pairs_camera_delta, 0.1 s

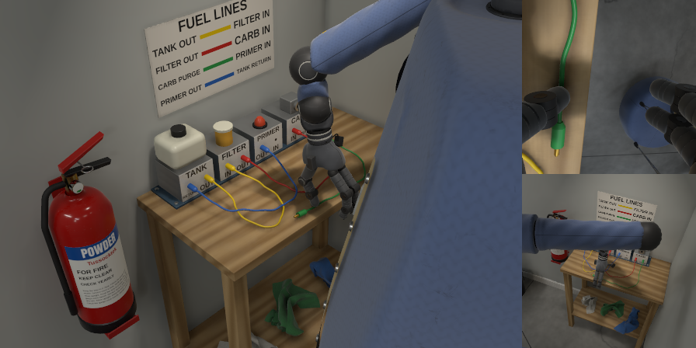R 174 75 1424, 19 87 45, 72 19 -67, 78, tips 0 -51 177, 15 50 178, -15 50 178. Base. Camera 919, -4 -82 -57

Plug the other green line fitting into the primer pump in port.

position x=+0 y=-2 z=-2 rotation rx=-0.1 ry=+0.3 rz=-0.2 grip=+1 thumb thumb_x=+0 thumb_y=-1 thumb_z=+0 index index_x=+0 index_y=+0 index_z=+0 middle middle_x=+0 middle_y=+0 middle_z=+0 | base forward=+0 left=+0 turn_left=+0.0
